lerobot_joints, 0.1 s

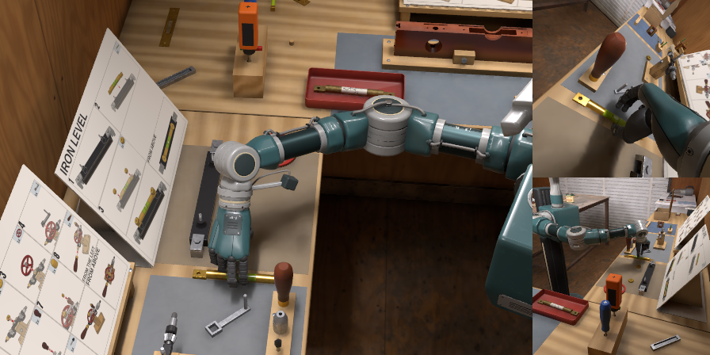R joints 88 -2 -80 52 113 -76 -58, 556 207 32, 0 0 -100, -34 94 0, 33, tips 15 23 124, 24 71 125, 6 71 125, -10 41 66, -21 39 59. Torso joints 562. Base. Camera 29 1102 1426, 31 -60 -74, -89 -45 -1
{"j1.pos": 87.8, "j2.pos": -2.3, "j3.pos": -79.6, "j4.pos": 52.2, "j5.pos": 112.6, "j6.pos": -76.2, "j7.pos": -58.3, "grip.pos": 34, "thumb_x.pos": 15.0, "thumb_y.pos": 23.3, "thumb_z.pos": 123.9, "index_x.pos": 23.8, "index_y.pos": 70.5, "index_z.pos": 125.3, "middle_x.pos": 6.1, "middle_y.pos": 71.3, "middle_z.pos": 125.0, "ring_x.pos": -9.6, "ring_y.pos": 40.7, "ring_z.pos": 66.0, "little_x.pos": -21.4, "little_y.pos": 39.0, "little_z.pos": 59.4, "t1.pos": 561.7, "forward.pos": 0.0, "left.pos": 0.0, "turn_left.pos": 0.0}

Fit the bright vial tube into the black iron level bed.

{"j1.pos": 86.7, "j2.pos": -2.0, "j3.pos": -81.4, "j4.pos": 52.6, "j5.pos": 113.1, "j6.pos": -74.2, "j7.pos": -59.3, "grip.pos": 27, "thumb_x.pos": 14.8, "thumb_y.pos": 26.7, "thumb_z.pos": 124.1, "index_x.pos": 23.8, "index_y.pos": 68.5, "index_z.pos": 125.3, "middle_x.pos": 6.1, "middle_y.pos": 69.3, "middle_z.pos": 125.0, "ring_x.pos": -9.6, "ring_y.pos": 39.7, "ring_z.pos": 66.2, "little_x.pos": -20.6, "little_y.pos": 39.0, "little_z.pos": 59.5, "t1.pos": 564.7, "forward.pos": -0.1, "left.pos": 0.1, "turn_left.pos": 0.0}
